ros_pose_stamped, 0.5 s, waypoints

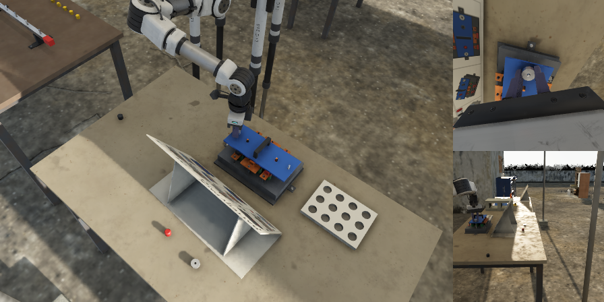R 632 281 915, 0 0 -100, -98 -21 0, 24. Base. Camera 1342 541 1839, -54 -22 -81, -42 91 3
pose: {position: {x: 0.6320, y: 0.2811, z: 0.9149}, orientation: {x: 0.778, y: -0.628, z: 0.001, w: 0.000}}
gripper: {position: 0.0240}
base: {forward: 0.0000, left: 0.0000, turn_left: 0.000}

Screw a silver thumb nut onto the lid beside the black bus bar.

pose: {position: {x: 0.6320, y: 0.2811, z: 0.9149}, orientation: {x: 0.779, y: -0.627, z: 0.001, w: 0.000}}
gripper: {position: 0.0390}
base: {forward: 0.0001, left: 0.0002, turn_left: 0.000}
